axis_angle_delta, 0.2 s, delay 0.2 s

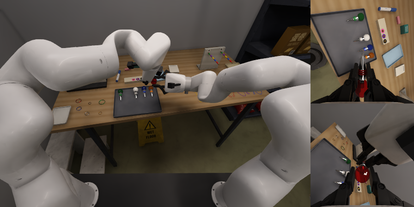R 546 -13 180, 17 98 -3, 52 -6 85, 33. L 550 44 197, 37 25 -90, 93 -15 34, 19. Camera -24 0 644, 66 0 -75, -1 -100 0

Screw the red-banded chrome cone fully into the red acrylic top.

right position: 0.1 -0.2 0.0; rotation: -0.12 -0.99 -0.07 0.4; gripper: 0.0
left position: 0.1 0.2 0.0; rotation: 1.00 0.01 -0.02 0.5; gripper: 3.2
